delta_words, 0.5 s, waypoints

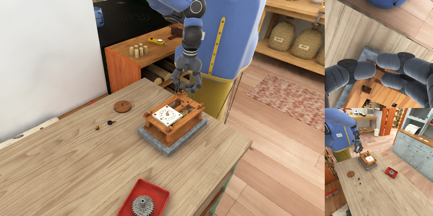R 132 570 802, 1 100 1, 94 -1 -34, 3, tips 0 -16 159, 15 6 158, -15 14 161. Base. Camera 687, 2 65 76, 100 -4 0

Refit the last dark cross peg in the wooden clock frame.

R left 2 down 1 near 2 ccw 1 close 3t500505497i500500500m500490495 B500500500
